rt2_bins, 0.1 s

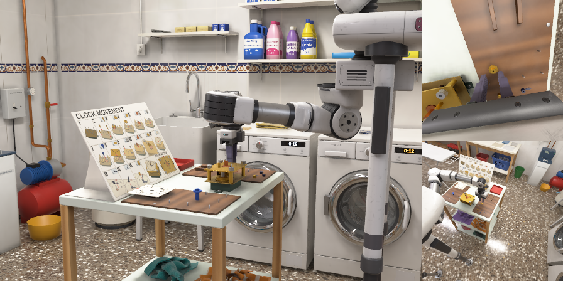R 631 -152 52, 0 0 -100, -3 -100 0, 24. Base. Camera 53 1456 403, 37 -91 -16, -93 -38 0

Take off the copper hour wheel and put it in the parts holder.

0 125 141 143 128 128 128 199 128 128 128
